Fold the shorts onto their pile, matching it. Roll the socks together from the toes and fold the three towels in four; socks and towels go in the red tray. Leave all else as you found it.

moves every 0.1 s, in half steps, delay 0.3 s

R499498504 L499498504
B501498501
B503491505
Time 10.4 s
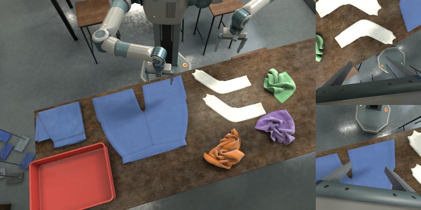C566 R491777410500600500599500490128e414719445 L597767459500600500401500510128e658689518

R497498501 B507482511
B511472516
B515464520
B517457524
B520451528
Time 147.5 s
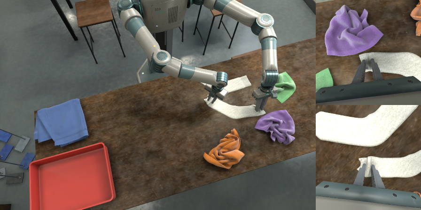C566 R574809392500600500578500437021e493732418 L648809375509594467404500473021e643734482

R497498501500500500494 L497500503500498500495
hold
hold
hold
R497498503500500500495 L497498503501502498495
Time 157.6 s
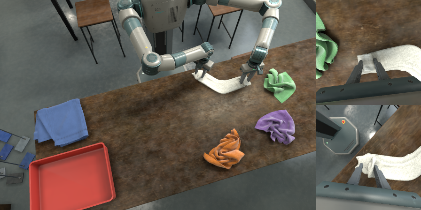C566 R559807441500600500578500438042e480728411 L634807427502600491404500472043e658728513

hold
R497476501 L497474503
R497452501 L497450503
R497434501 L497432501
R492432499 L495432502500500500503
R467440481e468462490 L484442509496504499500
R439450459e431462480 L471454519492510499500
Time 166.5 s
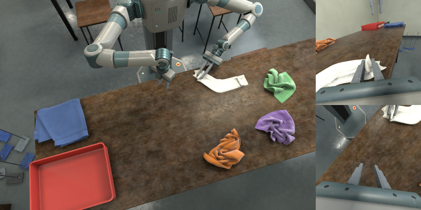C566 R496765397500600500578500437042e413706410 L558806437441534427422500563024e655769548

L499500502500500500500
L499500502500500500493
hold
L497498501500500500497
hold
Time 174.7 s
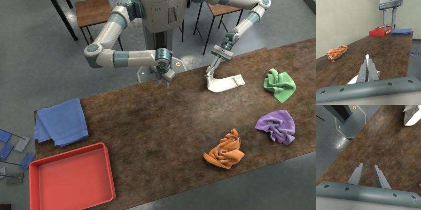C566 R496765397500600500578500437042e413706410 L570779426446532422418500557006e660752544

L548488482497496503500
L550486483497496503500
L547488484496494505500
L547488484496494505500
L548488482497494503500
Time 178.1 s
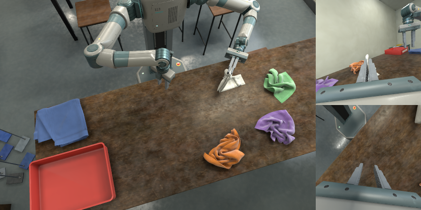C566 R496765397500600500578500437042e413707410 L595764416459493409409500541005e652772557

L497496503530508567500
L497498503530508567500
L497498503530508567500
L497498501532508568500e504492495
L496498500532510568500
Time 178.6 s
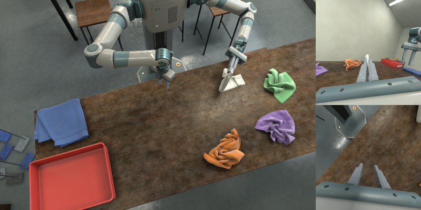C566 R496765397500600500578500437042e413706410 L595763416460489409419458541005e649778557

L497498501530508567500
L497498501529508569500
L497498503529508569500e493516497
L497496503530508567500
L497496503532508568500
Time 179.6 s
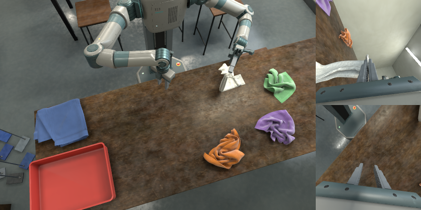C566 R496765397500600500578500437042e413706410 L595762416460490409509401507005e646783558

L497496501530508567500
L497498501530508567500e471540491
L497498501532508568500
L497498501528506562500
L497498501518504541500
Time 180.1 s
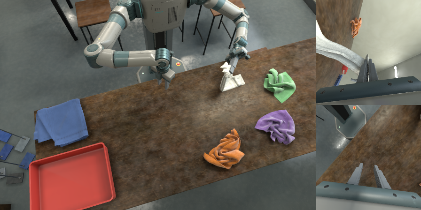C566 R496765397500600500578500437042e413706410 L595763416460489409558420483005e641790557

L497498503509502521500
hold
hold
hold
hold
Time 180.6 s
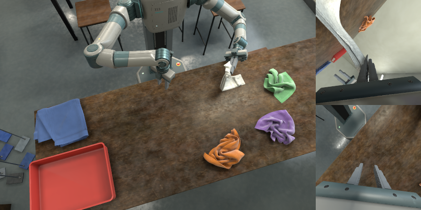C566 R496765397500600500578500437042e413706410 L595763416460490409580448470005e637796557

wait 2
L497496501511502526500
L497496501521506551500
L497498501530508567500
L499498502532508572500
L499498502532508572500
L499498502532508572500
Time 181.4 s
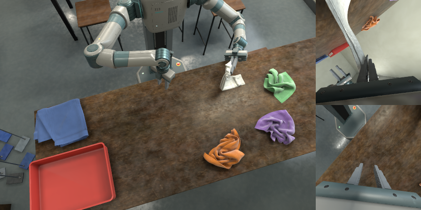C566 R496765397500600500578500437042e413706410 L595763416460489409588467465005e636797556

L497498501532508572500
L497498501532508572500e487514491
L497496501532508572500
L499496502532508572500
L499496502532508572500
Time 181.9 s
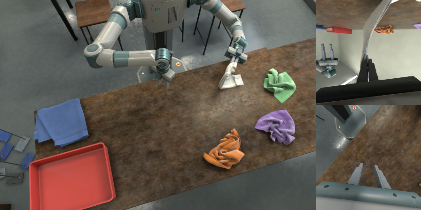C566 R496765397500600500578500437042e413706410 L595763416460489409586528458005e632802555

L497498503532508572500
L497498503532508572500
L497498501532508572500
L497498501532510572500e488510491
L497498501532510572500
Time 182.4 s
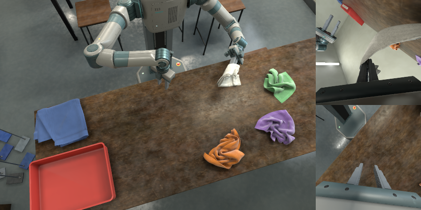C566 R496765397500600500578500437042e413706410 L595763416460489409553579468005e628806554

L499498502533508571500
L499498502533508571500
L499498502532508572500
L497498501532508572500
L497498501532508572500
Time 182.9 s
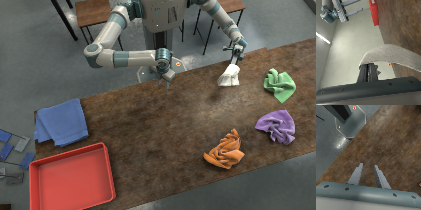C566 R496765397500600500578500437042e413706409 L595763416460489409505599487005e625809552

L497496503532508572500
L499496504532508572500
L499498502532508568500
L497498501521506547500
L497498501510504523500
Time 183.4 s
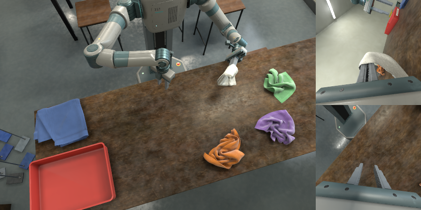C566 R496765397500600500578500437042e413706410 L595763416460489409446583514004e621812551

hold
hold
hold
hold
hold
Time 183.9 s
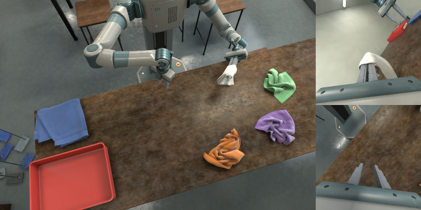C566 R496765397500600500578500437042e413706409 L595763416459490409427563526004e619814549

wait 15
L496496500501500503500
L491492501502502505500e515490495
L483486500505506508500e530478494
L475482499508510512500e545466496
L468480499511514517500e552456492
L466482500512516520500e560446495
L468482500515516521500e568436496
L470484501517514524500e572424496
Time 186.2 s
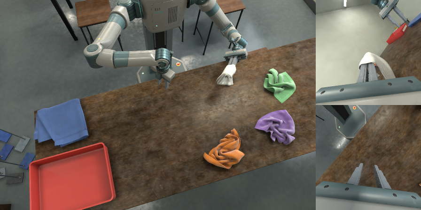C566 R496765397500600500578500437042e413706410 L593761415457490410425559529004e623811549

L471488502520514525500e575416499
L475494503522512528500e574408498
L481498504523510528500e571402500
L490502503525508529500e566398500
L499506502525504529500e558398499
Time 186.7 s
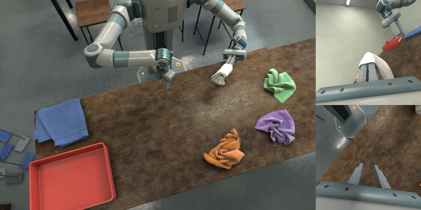C566 R496765397500600500578500437042e413706410 L586758415449492414420541544004e638796549

L510512502527502530500e549404500
L521518502527498530500e537418504
L532522501527494530500e527434508
L540524502525490529500e518452515
L545526505522486526500e510468519
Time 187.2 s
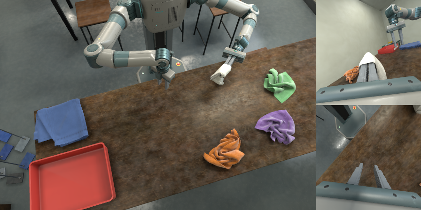C566 R496765397500600500578500437042e413706410 L585759415446496416416513553004e653773550

L544524504517486522500e505480519
L535516505511488515500e503488514
L522508504e501494509
L509502504503496503500e502498501
Le501504498
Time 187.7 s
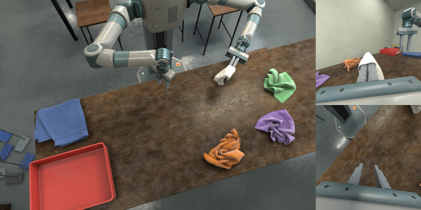C566 R496765397500600500578500437042e413706410 L594765415453501412413485547004e657762554

L497498501e500504496
Le500504496
hold
hold
hold
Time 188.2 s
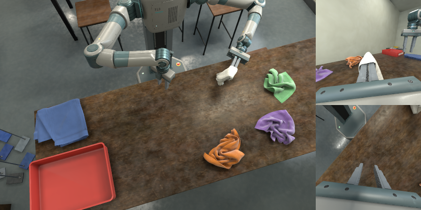C566 R496765397500600500578500437042e413706410 L597766415455502411412480543004e657760555

Le487538501
hold
hold
hold
hold
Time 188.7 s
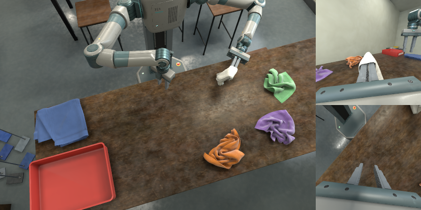C566 R496765397500600500578500437042e413706409 L597766415455502411412481544004e657761555

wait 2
L497498503501500503500
L495496502502502505500
L495496502503502508500e502496494
L495496502505502510500
L495496502506500513500
L492496503509500516500
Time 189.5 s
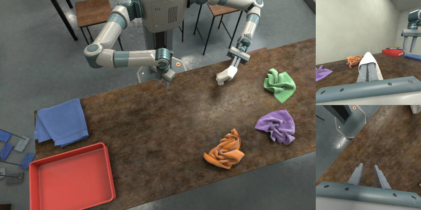C566 R496765397500600500578500437042e413706410 L597766415455502411412479543004e655764556

L494494504512500520500
L494494504513502522500
L494496504515502527500
L495496502517500532500
L497496503522500538500
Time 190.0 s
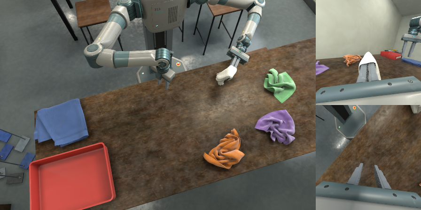C566 R496765397500600500578500437042e413706410 L596766415455502411416467542004e657760555

L497494503524500544500
L497496503528500549500
L497496503530498555500
L497496501533498558500
L497496501535498560500
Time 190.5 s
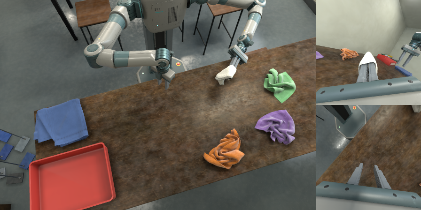C566 R496765397500600500578500437042e413706410 L595765416453503412428440536004e657760555

L497496501535498565500
L499496502536498568500
L499498502536496568500
L499498502534496567500
L499498502532496566500
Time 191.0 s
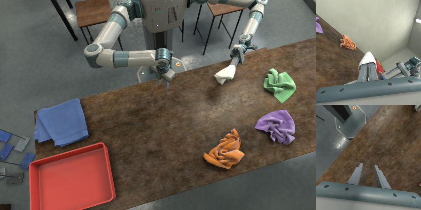C566 R496765397500600500578500437042e413706410 L595765416453504412459411518004e658756554

L499498502531498564500
L500498500531498559500
L500498500527498553500
L500498500524496548500
L499500502522496543500
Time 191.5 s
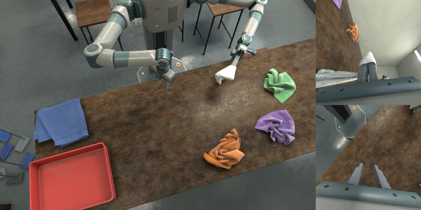C566 R496765397500600500578500437042e413706409 L596765416454503411515402489004e658757555

L499500502518498537500
L499502502516498532500
L502502501511498528500
L499502502510498523500
L499500502508498518500
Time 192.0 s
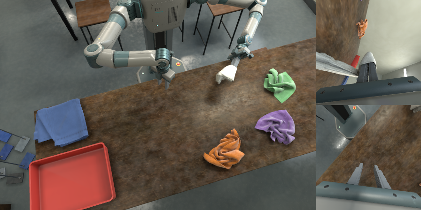C566 R496765397500600500578500437042e413706409 L596765415454503411549417472004e658758555

L499500502508500514500
L497500501505500510500
L497500501503500508500
L497500503
hold
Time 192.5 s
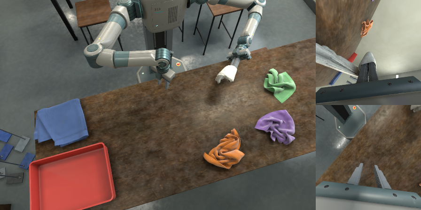C566 R496765397500600500578500437042e413706409 L597766415455502411563430467004e657760555

hold
hold
hold
hold
hold
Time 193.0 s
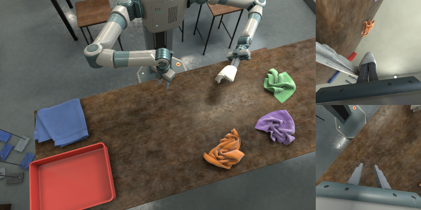C566 R496765397500600500578500437042e413706409 L597766415455502411565432466004e657760555

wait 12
L497498501511500521500
L497496501522498543500
L497496501528498556500
L497498503529498558500
L497498503528500560500
L497498503530500561500
